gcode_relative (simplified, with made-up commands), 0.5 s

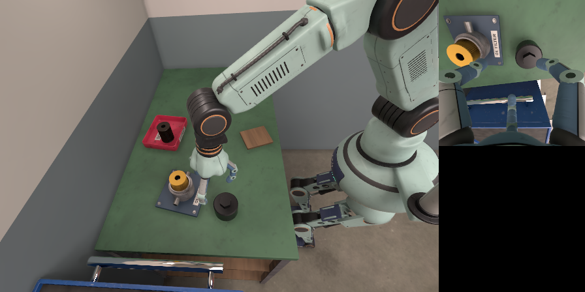R 481 262 154, 7 7 -99, -83 56 -2, 93, tips 0 -55 146, 47 27 147, -47 27 146. Base. Camera 371 524 671, 17 -60 -78, -98 -19 -6

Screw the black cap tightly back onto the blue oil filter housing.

G91 G1 X-37.7 Y9.0 Z-30.9 A-3.6 B3.2 C44.5 S93.0
